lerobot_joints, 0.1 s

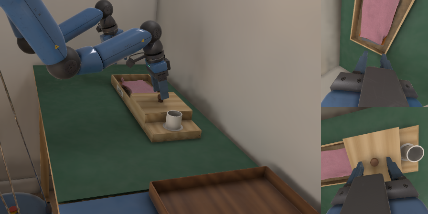R joints -20 25 84 -5 -95 18, 611 -44 99, 27 0 -96, 1 -100 1, 69. L joints 15 10 108 5 -99 -93, 543 317 112, 35 0 -94, -92 -18 -34, 40. Torso joints 657. Base. Camera 156 -1178 563, 35 85 -39, 94 -33 11
{"right_j1.pos": -20.1, "right_j2.pos": 25.5, "right_j3.pos": 84.4, "right_j4.pos": -5.5, "right_j5.pos": -95.1, "right_j6.pos": 18.0, "right_grip.pos": 73, "left_j1.pos": 14.7, "left_j2.pos": 10.4, "left_j3.pos": 108.1, "left_j4.pos": 4.9, "left_j5.pos": -98.7, "left_j6.pos": -92.8, "left_grip.pos": 43, "t1.pos": 657.1, "forward.pos": 0.0, "left.pos": 0.0, "turn_left.pos": 0.0}

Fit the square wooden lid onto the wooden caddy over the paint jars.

{"right_j1.pos": -20.4, "right_j2.pos": 25.4, "right_j3.pos": 88.3, "right_j4.pos": -5.6, "right_j5.pos": -99.0, "right_j6.pos": 17.9, "right_grip.pos": 80, "left_j1.pos": 14.6, "left_j2.pos": 10.4, "left_j3.pos": 108.1, "left_j4.pos": 4.9, "left_j5.pos": -98.7, "left_j6.pos": -92.8, "left_grip.pos": 43, "t1.pos": 657.0, "forward.pos": -0.1, "left.pos": 0.1, "turn_left.pos": 0.0}
